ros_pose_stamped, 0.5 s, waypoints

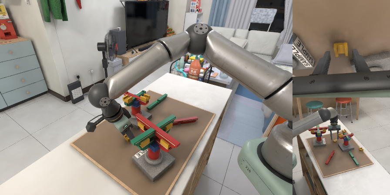R 505 -250 817, -33 -17 -93, 47 -88 0, 47. Camera 524 233 1283, -16 -83 -53, -98 18 1
pose: {position: {x: 0.5047, y: -0.2505, z: 0.8168}, orientation: {x: 0.952, y: 0.239, z: -0.187, w: 0.044}}
gripper: {position: 0.0473}

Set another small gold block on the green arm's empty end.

pose: {position: {x: 0.5048, y: -0.2510, z: 0.7992}, orientation: {x: 0.952, y: 0.240, z: -0.187, w: 0.045}}
